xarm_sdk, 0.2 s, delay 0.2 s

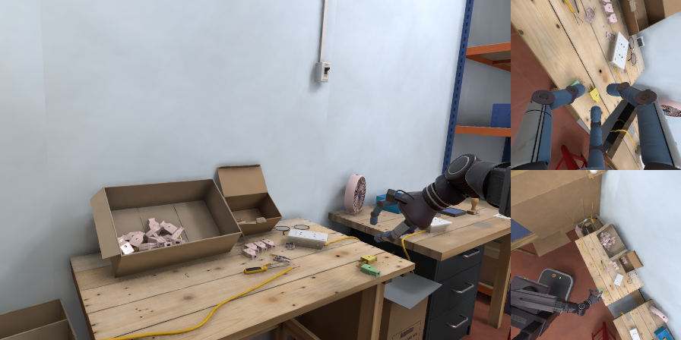R 254 -604 124, 55 -46 -70, -28 -89 36, 38, tips 0 -27 146, 23 13 146, -23 13 146. Camera 438 244 392, 17 -97 -16, -98 -18 5
arm.set_servo_cartesian([254.3, -603.9, 123.9, 152.5, -38.4, 0.4])
arm.set_gripper_position(227)
arm.move_thumb(0.0, -26.9, 146.4)
arm.move_index(23.4, 13.5, 146.5)
arm.move_middle(-23.5, 13.5, 146.4)

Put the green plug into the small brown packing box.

arm.set_servo_cartesian([254.3, -604.0, 76.1, 152.6, -38.3, 0.3])
arm.set_gripper_position(226)
arm.move_thumb(0.0, -26.9, 146.2)
arm.move_index(23.0, 14.0, 146.8)
arm.move_middle(-23.0, 13.9, 146.8)
